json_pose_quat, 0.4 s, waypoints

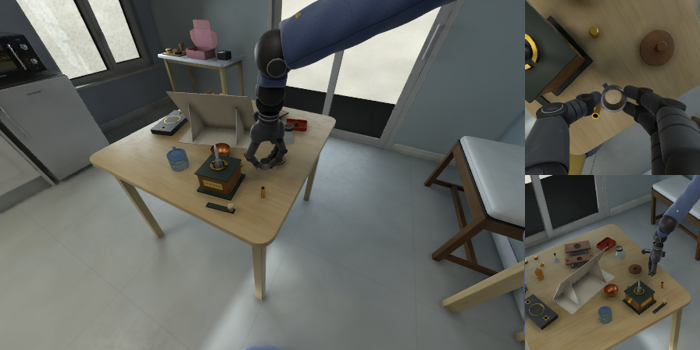R 696 -28 112, 14 5 -99, 40 -92 1, 34, tips 0 -29 176, 15 27 178, -15 28 178. Base. Camera 139 -6 555, 74 -2 -68, -3 -100 0
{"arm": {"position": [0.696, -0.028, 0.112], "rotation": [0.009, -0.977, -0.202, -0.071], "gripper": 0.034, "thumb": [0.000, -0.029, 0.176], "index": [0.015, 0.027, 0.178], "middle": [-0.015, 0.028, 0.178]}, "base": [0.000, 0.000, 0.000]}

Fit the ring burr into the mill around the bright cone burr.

{"arm": {"position": [0.696, 0.070, 0.210], "rotation": [0.009, -0.969, -0.236, -0.070], "gripper": 0.019, "thumb": [0.000, -0.015, 0.172], "index": [0.015, 0.016, 0.174], "middle": [-0.015, 0.018, 0.174]}}
